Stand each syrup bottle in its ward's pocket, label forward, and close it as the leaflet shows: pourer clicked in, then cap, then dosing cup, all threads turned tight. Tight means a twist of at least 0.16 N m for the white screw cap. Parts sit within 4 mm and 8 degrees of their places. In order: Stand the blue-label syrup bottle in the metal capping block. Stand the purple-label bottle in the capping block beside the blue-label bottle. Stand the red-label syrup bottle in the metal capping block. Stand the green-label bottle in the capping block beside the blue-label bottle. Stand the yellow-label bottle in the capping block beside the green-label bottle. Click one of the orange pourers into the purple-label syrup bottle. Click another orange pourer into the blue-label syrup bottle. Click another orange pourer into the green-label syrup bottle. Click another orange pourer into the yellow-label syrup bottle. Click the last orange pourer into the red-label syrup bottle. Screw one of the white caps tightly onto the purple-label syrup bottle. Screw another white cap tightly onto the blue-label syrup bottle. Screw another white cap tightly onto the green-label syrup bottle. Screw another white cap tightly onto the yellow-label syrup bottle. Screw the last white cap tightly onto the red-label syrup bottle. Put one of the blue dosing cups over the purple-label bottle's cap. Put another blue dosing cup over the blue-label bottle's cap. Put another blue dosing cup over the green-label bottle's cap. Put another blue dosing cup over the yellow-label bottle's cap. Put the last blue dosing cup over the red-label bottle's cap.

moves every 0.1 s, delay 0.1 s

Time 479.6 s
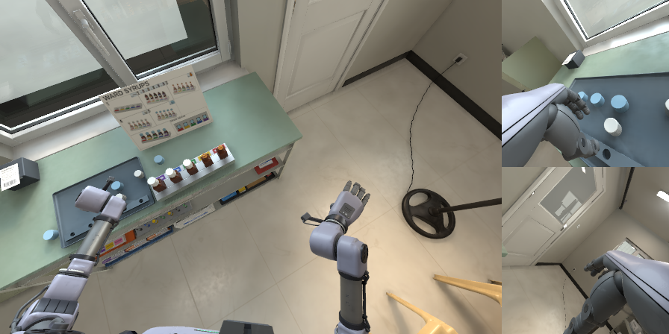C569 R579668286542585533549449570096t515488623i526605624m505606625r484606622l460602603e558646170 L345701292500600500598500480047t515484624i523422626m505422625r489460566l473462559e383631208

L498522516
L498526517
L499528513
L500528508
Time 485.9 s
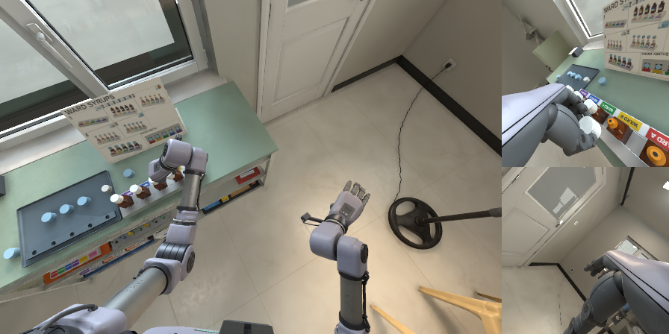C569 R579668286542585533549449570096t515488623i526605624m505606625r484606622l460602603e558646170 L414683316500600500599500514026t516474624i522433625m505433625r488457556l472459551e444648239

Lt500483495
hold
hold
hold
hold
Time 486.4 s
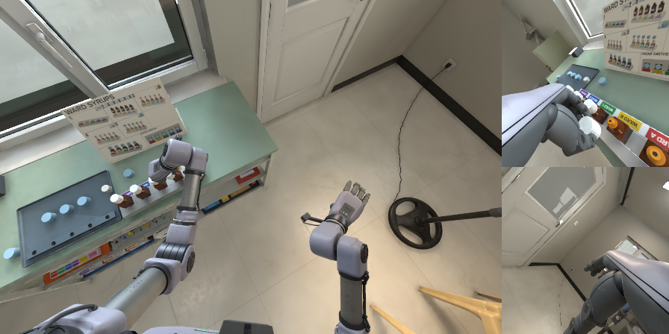C569 R579668286542585533549449570096t515488623i526605624m505606625r484606622l460602603e558646170 L414682316500600500599500514026t515474624i522433625m505433625r488457556l472459551e444648239

L497502508
L493505516
L491509521
L492513520
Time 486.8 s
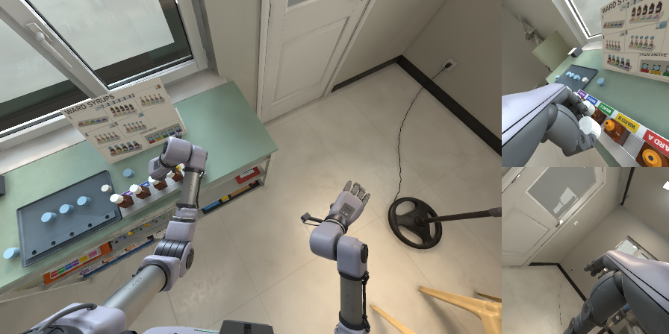C569 R579668286542585533549449570096t515488623i526605624m505606625r484606622l460602603e558646170 L413684319500600500599500514026t515474624i522433625m505433625r488457556l472459551e443647242

L496515512
L498515504
L500511500
L500507500
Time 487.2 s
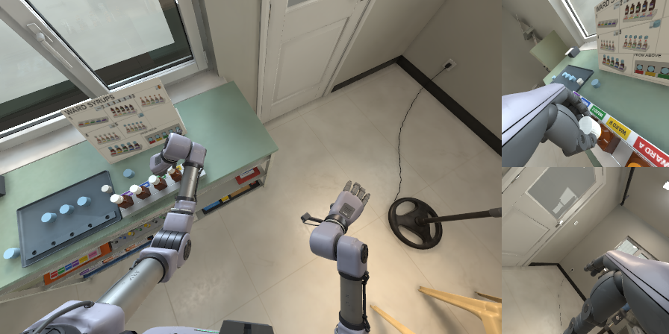C569 R579668286542585533549448570096t515488623i526605624m505606625r484606622l460602603e558646170 L410690325500600500599500514026t515474624i522433625m505433625r488457556l472459551e442645247

L500505501
L500505500
hold
hold
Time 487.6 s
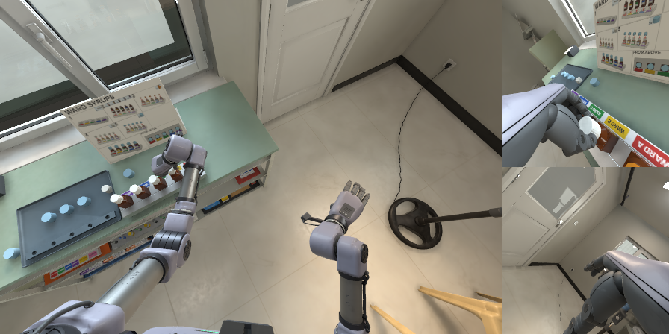C569 R579668286542585533549449570096t515488623i526605624m505606625r484606622l460602603e558646170 L410692325500600500599500514026t515474624i522433625m505433625r488457556l472459551e442645246

hold
L500503500
L500506500500502500500
L500504500500514500500
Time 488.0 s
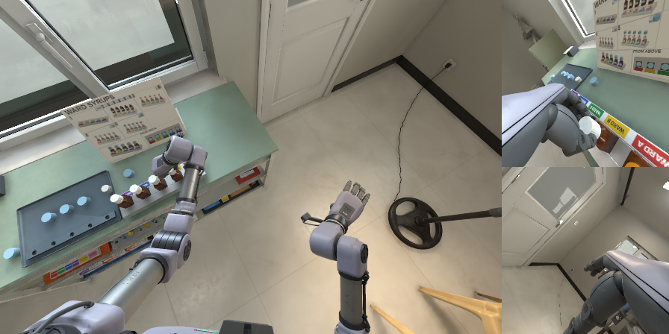C569 R579668286542585533549449570096t515488623i526605624m505606625r484606622l460602603e558646170 L410693325500600500599500514026t515474624i522433625m505433625r488457556l472459551e442646246

L501502500500528500500
L501501499500541500500
L500500499500549500500
L500500499500553500500
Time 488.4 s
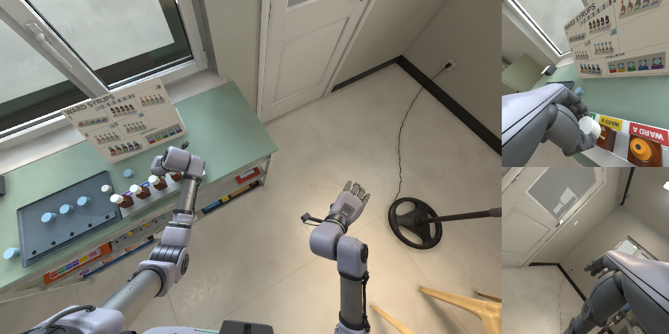C569 R579668286542585533549449570096t515488623i526605624m505606625r484606622l460602603e558646170 L411694325500600500595500469026t515474624i522433625m505433625r488457556l472459551e440649237

L500501499501554499500
L500500500501554499500
L500500500501555500500
L500500500501554499500
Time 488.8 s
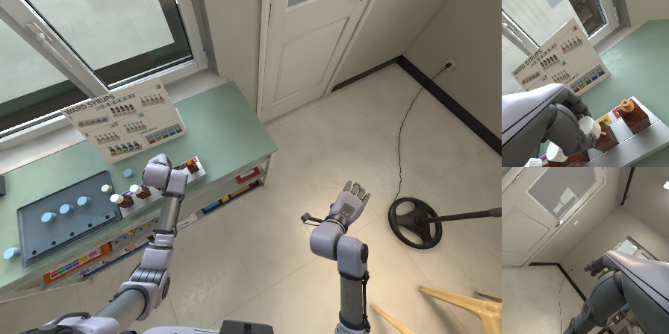C569 R579668286542585533549449570096t515488623i526605624m505606625r484606622l460602603e558646170 L411694324499600500544500410026t515474624i522433625m505433625r488457556l472459551e428651222

L500500499500553499500
L500500499500554499500
L500500500500555499500
L499500500500555499500
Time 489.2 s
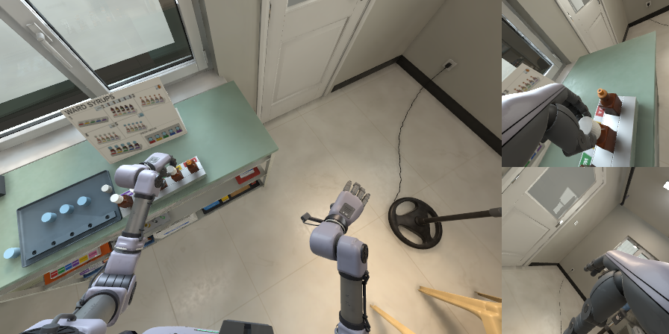C569 R579668286542585533549449570096t515488623i526605624m505606625r484606622l460602603e558646170 L411694324499600500468499405026t515474624i522433625m505433625r488457556l472459551e407646220

L499500500500555498500t502483496m500507498
L499500500499554498500
L500500501499555499500
L500500501499555499500
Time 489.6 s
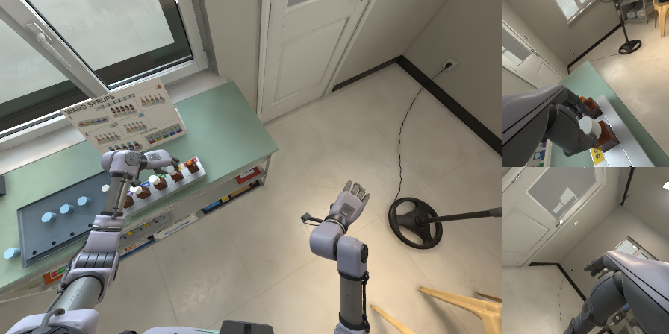C569 R579668286542585533549449570096t515488623i526605624m505606625r484606622l460602603e558646170 L410695324499600501409499457026t516474624i522433625m505433625r488457556l472459551e397638234

L500500500499554499500
L500501500499554500500
L501500500499551500500
L502499500498532500500
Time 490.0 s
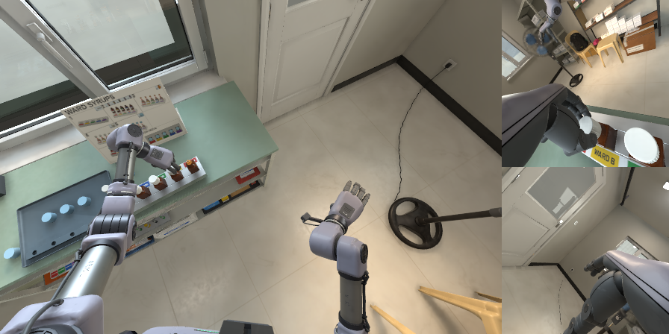C569 R579668286542585533549448570096t515488623i526605624m505606625r484606622l460602603e557646170 L410695324500600502406500534026t516474624i522433625m505433625r488457556l472459551e407633257

L502500499498513500500
hold
hold
Lt500484496
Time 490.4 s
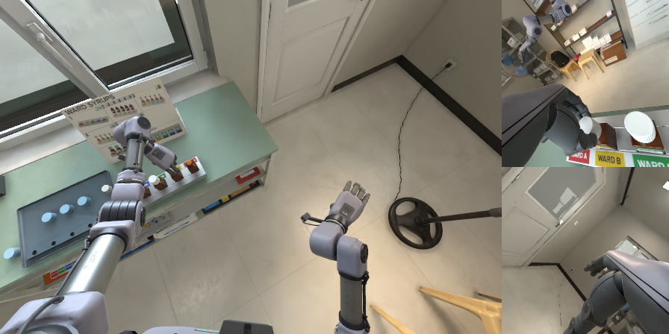C569 R579668286542585533549449570096t515488623i526605624m505606625r484606622l460602603e558646170 L410695324501600500415500552026t516474624i522433625m505433625r488457556l472459551e413629266

L500500500500498501500t500492498i500504499m500503499
L500500500500496501500t500501500i500499500m500500501
L500500500500496500500m500499500
L500500501500494499500
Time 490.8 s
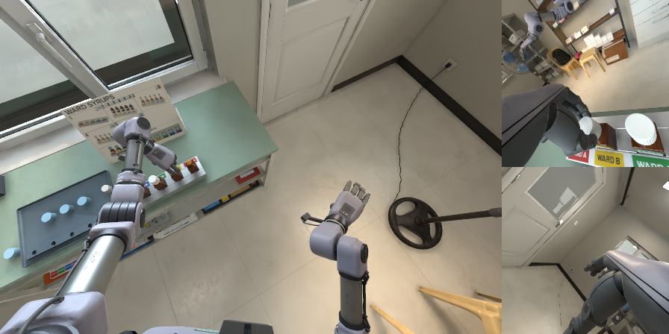C569 R579668286542585533549449570096t515488623i526605624m505606625r484606622l460602603e558646170 L410694324500600500413500549029t516476624i522432626m505432626r488457556l472459551e413630265

L500500500500484500500t501500500i500499500m500499499
L500501500500471500500t500501500i500498500m500498500
L499501499500458500500t500505500i501495500m500495500r500500501l500500501
L500500499500449500500r500501505l500501504
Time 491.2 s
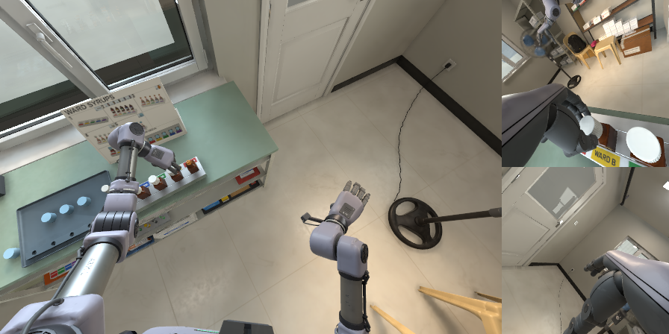C569 R579668286542585533549449570096t515488623i526605624m505606625r484606622l460602603e558646170 L410695324499600500402499520032t516477625i523430626m505430625r488457556l472459551e408632259

L501500498501445499500t499503500i500497500r500503506l501503505
L501500499501444499500t499500500r500502507l501502506
L501500499501444499500r500501505l500502505
L501500501501445499500r500500504
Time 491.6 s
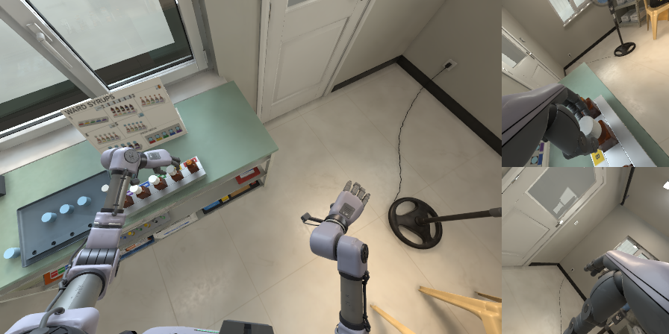C569 R579668286542585532549449570096t515488623i526605624m505606625r484606622l460602603e558646170 L410695324499600499418498443039t515480625i523426626m505426626r489460563l473462557e398638236

L502500501502444499500
L502500501502443500500l500500501
L501500500501444501500
L501500501501445501500
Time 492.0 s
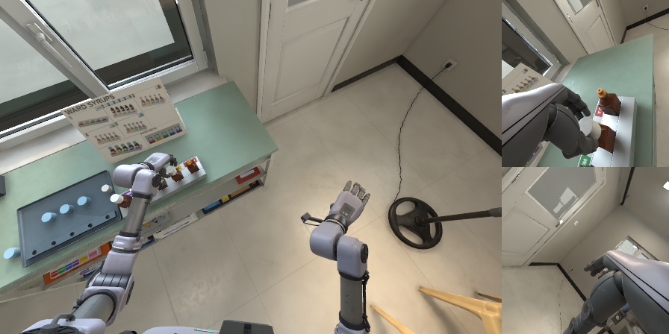C569 R579668286542585532549449570096t515488623i526605624m505606625r484606622l460602603e558646170 L411695324501600499484500401039t515480625i523426626m505426626r489460566l473463559e406645221

L500500501500443501500
L501500501500444501500
L500499502500444502500
L500500501500443502500
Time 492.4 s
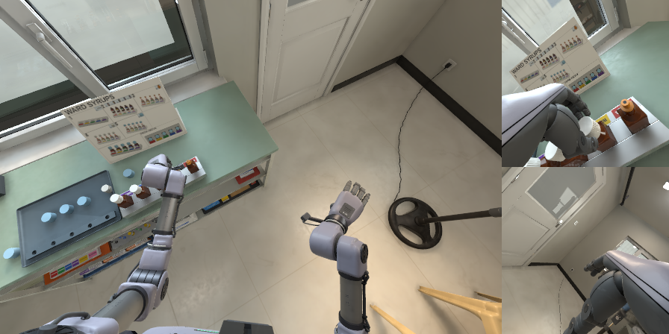C569 R579668286542585533549448570096t515488623i526605624m505606625r484606622l460602603e557646170 L411695324502600500562499421039t515480625i523426626m505426626r489460566l473463560e427651222

L500500501499444501500
L500499501499443501500
L500499502499444501500
L500499501499444501500
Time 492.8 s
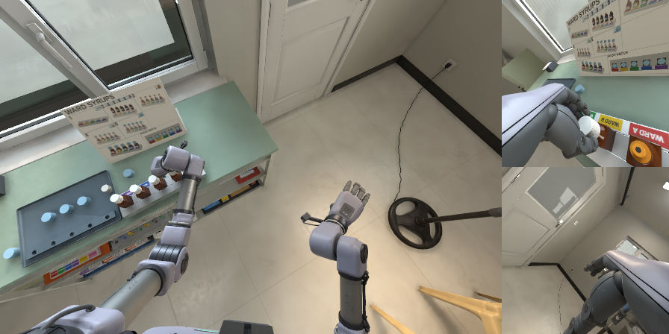C569 R579668286542585533549448570096t515488623i526605624m505606625r484606622l460602603e557646170 L411695325501600501600499491039t515480625i523426626m505426626r489460566l473463560e440649238

L499499500499443501500
L499498500498448501500
L499498500498467500500
L499498500499487500500
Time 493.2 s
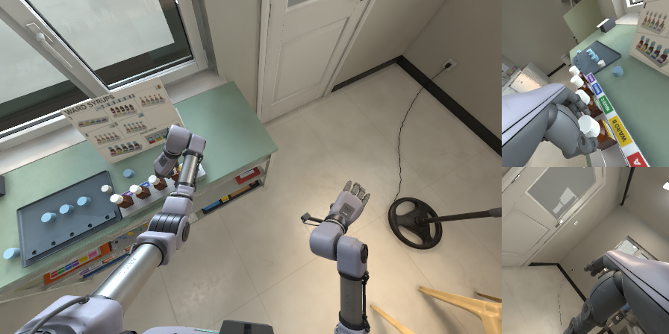C569 R579668286542585533549448570096t515488623i526605624m505606625r484606622l460602603e557646170 L410695325500600501578499563039t515480625i523426626m505426626r489460566l473463560e441639258

hold
L500500499
Lt500498500i500503500m500502500
L500500500500502500500t500495500i499506500m500506500
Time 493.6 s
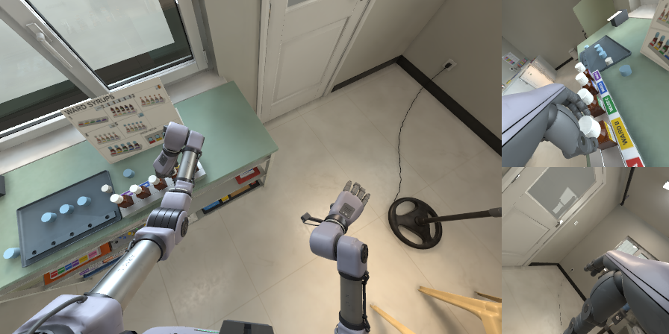C569 R579668286542585533549449570096t515488623i526605624m505606625r484606622l460602603e558646170 L410694325500600501575500567039t515480625i523426626m505426626r489460566l473463560e440637261

L500500500500505500500t500495500
L501500500500510500500t500495500i499506500m500506500
L501501500500517500500t500499500i500503500m500501500
L501501500500531500500t501493499i500504499m500503499r500500499l500500499
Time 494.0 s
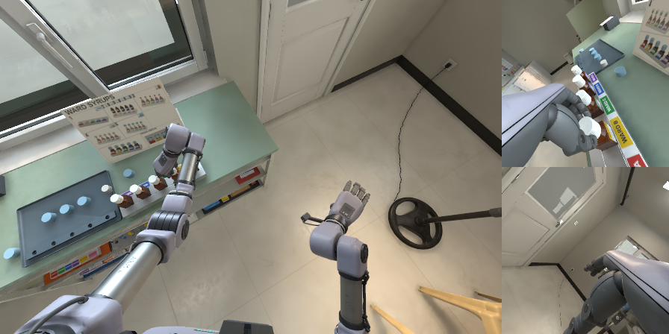C569 R579668286542585533549449570096t515488623i526605624m505606625r484606622l460602603e558646170 L410694325500600501582500558029t515476625i522432626m505432626r489460566l473463560e441639260

L501501500500544500500t501486497i500506498m500505498r500500497l500500497
L501501499500551500500t501482495i499509497m500508497
L500501499500553500500r500500497
L500500500501553500500t500483495i499510498m500510497r500500497l500500498
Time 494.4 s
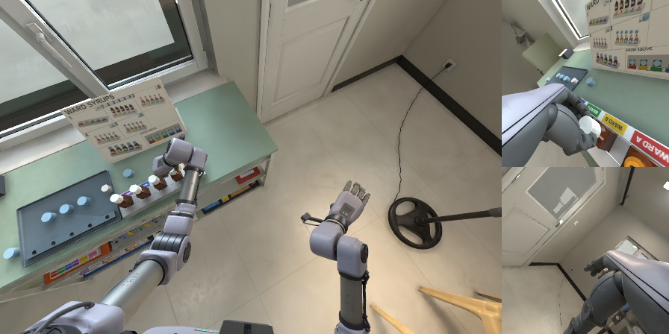C569 R579668286542585532549449570096t515488623i526605624m505606625r484606622l460602603e558646170 L411695325501600499600499497026t516474624i522432625m505432625r489460563l473463557e441646245

L500500500501552500500l500500498
L500500499501552500500r500500497l500500498
L501500499501554500500i499510497r500499497l500500498
L500500499501553500500
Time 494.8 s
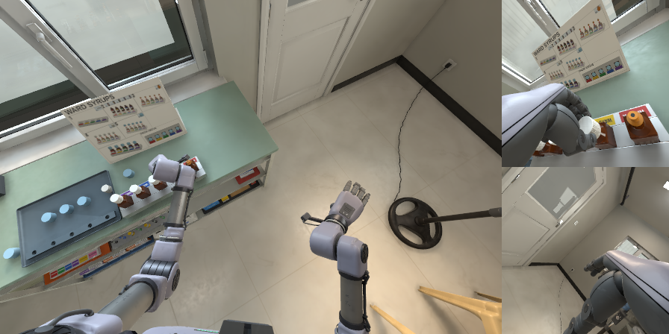C569 R579668286542585533549449570096t515488623i526605624m505606625r484606622l460602603e558646170 L411695324500600499570499428026t515474624i522433626m505433626r489460560l473463555e434651227

L500500500501552499500r500499498l500499498
L500500500501553499500
L500500499501552499500m500509497r500499498l500499498
L500500499500553499500
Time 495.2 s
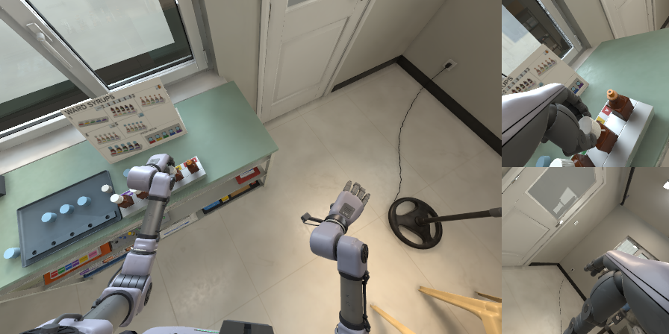C569 R579668286542585533549449570096t515488623i526605624m505606625r484606622l460602603e558646170 L411695324499600500500500400026t515474624i522434625m505433625r488458557l473462553e417649219

L499500500500553498500
L499500500499554498500r500499499l500499499
L499500500499553498500
L500500501500552499500
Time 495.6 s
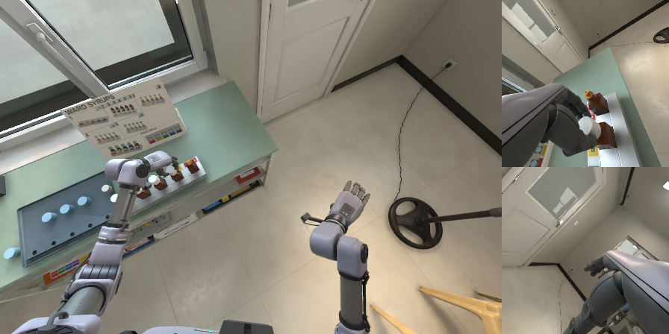C569 R579668286542585533549449570096t515488623i526605624m505606625r484606622l460602603e558646170 L411695324498600500430499429026t515474624i522434625m505433625r488457556l472461551e399641226

L499500501500553499500
L500500501499554499500
L500500501499553499500
L500500500499553499500
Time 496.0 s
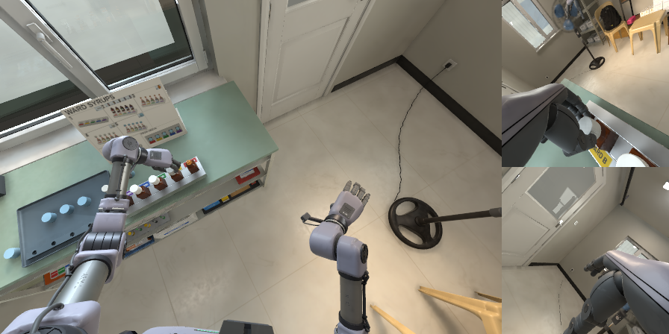C569 R579668286542585533549448570096t515488623i526605624m505606625r484606622l460602603e557646170 L410695324499600501400499497026t515474624i522434625m505433625r488457555l472460551e401636246

L501500500498550500500
L502499500498532500500
L502499500499513500500
hold
